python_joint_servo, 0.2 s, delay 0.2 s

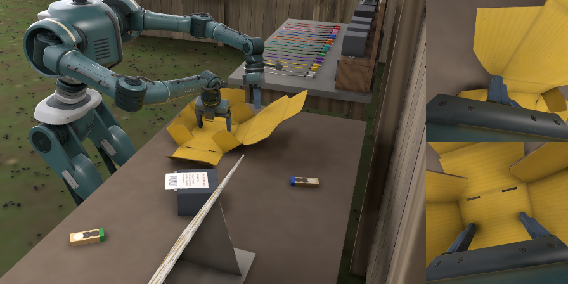R joints 74 13 -89 76 86 -66 -30, 492 49 17, -1 35 -94, 100 2 0, 96. L joints 84 23 -86 60 88 -73 39, 628 127 88, 17 -20 -96, 3 -98 21, 0. Torso joints 356. Base. Camera 950 -1371 747, -27 84 -47, 95 32 1
right.servo_j([1.292, 0.230, -1.547, 1.329, 1.495, -1.159, -0.531])
right.gripper.move(0.096)
left.servo_j([1.458, 0.403, -1.507, 1.040, 1.537, -1.274, 0.674])
left.gripper.move(0.000)
torso.move(0.356)
base.move(0.000, 0.000, 0.000)

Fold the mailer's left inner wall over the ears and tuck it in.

right.servo_j([1.285, 0.224, -1.556, 1.319, 1.485, -1.153, -0.532])
left.servo_j([1.470, 0.418, -1.548, 1.069, 1.562, -1.248, 0.680])
torso.move(0.353)
